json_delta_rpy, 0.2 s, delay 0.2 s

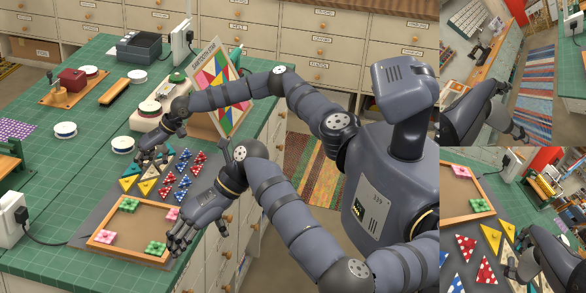R 473 -645 912, -1 1 -100, 99 -16 -1, 12, tips 17 28 107, 17 67 108, 6 44 74, -10 40 66, -21 39 59. L 537 -7 1171, 0 0 -100, -100 0 0, 96, tips 15 12 123, 21 -106 124, 4 -106 125, -13 -107 122, -28 -104 102. Camera 851 926 2064, -30 -78 -56, -94 35 1

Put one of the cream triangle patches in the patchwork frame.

{"right": {"position": {"x": 0.1, "y": -0.3, "z": 0.5}, "rotation": {"roll": -0.2, "pitch": -0.1, "yaw": 0.0}}}
